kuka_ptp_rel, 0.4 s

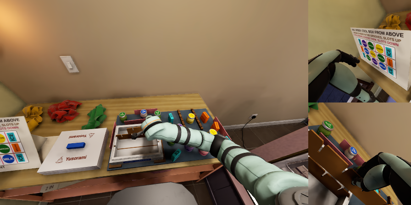R joints 44 21 -55 117 54 -131 116, 418 -19 158, 10 -3 -99, 99 1 10, 0, tips 13 35 104, 18 44 105, 4 45 105. L joints 74 126 -79 122 98 -92 122, 303 575 324, 0 0 -100, -26 -97 0, 81, tips 13 10 103, 18 -89 104, 3 -90 105. Torso joints 331. Base. Camera 100 -7 646, 72 -8 -69, -10 -99 1

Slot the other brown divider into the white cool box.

R: PTP_REL {A1 -0.74, A2 -12.78, A3 -5.83, A4 -5.82, A5 -2.29, A6 -8.72, A7 7.85}
L: PTP_REL {A1 0.01, A2 -0.07, A3 0.14, A4 0.12, A5 0.11, A6 -0.28, A7 0.24}
